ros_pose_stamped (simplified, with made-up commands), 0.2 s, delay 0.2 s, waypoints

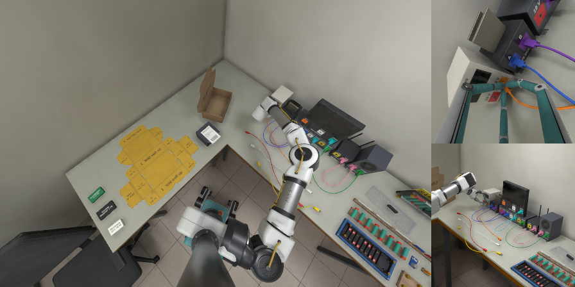R 898 -101 50, 71 -31 -63, -58 25 -78, 6, tips 0 -1 195, 8 9 197, -11 9 198. Base. Camera 159 24 930, 34 16 -93, 42 -91 0
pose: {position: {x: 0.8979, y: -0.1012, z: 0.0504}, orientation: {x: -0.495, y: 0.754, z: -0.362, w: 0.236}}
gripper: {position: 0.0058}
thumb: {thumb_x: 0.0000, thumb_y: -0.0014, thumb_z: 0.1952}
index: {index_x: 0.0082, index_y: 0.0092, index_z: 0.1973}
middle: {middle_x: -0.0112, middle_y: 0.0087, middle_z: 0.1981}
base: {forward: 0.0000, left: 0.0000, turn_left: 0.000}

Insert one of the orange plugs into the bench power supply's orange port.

pose: {position: {x: 0.9087, y: -0.1116, z: 0.0497}, orientation: {x: -0.491, y: 0.753, z: -0.368, w: 0.239}}
gripper: {position: 0.0000}
thumb: {thumb_x: 0.0000, thumb_y: -0.0016, thumb_z: 0.1956}
index: {index_x: -0.0025, index_y: -0.0004, index_z: 0.1939}
middle: {middle_x: 0.0012, middle_y: -0.0003, middle_z: 0.1944}
base: {forward: 0.0001, left: 0.0003, turn_left: 0.000}
